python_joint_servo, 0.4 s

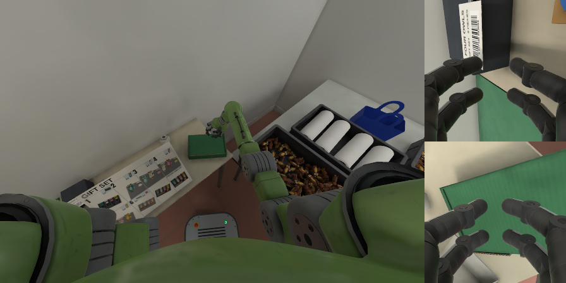R joints -5 9 53 28 53 -95 139, 612 -46 936, 14 41 -90, -27 -86 -44, 13, tips 18 -15 146, 18 14 146, -18 15 146, -18 -15 146. L joints 99 -8 37 52 78 -81 -61, 202 675 882, 71 39 -58, -50 -31 -81, 26, tips 18 21 146, 18 -21 147, -18 -21 147, -18 21 147. Torso joints 826. Base. Head -5 58. Camera 100 -4 1658, 53 -5 -85, -9 -100 0
right.servo_j([-0.094, 0.161, 0.918, 0.494, 0.919, -1.662, 2.434])
right.gripper.move(0.013)
right.move_thumb(0.018, -0.015, 0.146)
right.move_index(0.018, 0.014, 0.146)
right.move_middle(-0.018, 0.015, 0.146)
right.move_ring(-0.018, -0.015, 0.146)
left.servo_j([1.722, -0.143, 0.643, 0.906, 1.369, -1.411, -1.071])
left.gripper.move(0.026)
left.move_thumb(0.018, 0.021, 0.146)
left.move_index(0.018, -0.021, 0.147)
left.move_middle(-0.018, -0.021, 0.147)
left.move_ring(-0.018, 0.021, 0.147)
torso.move(0.826)
base.move(0.000, 0.000, 0.000)
head.move(-0.087, 1.013)

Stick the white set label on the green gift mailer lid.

right.servo_j([-0.085, 0.159, 0.893, 0.527, 0.932, -1.650, 2.474])
right.gripper.move(0.014)
right.move_thumb(0.018, -0.015, 0.147)
right.move_index(0.018, 0.015, 0.146)
left.servo_j([1.743, -0.187, 0.644, 0.897, 1.420, -1.311, -1.182])
left.move_thumb(0.018, 0.021, 0.147)
torso.move(0.828)
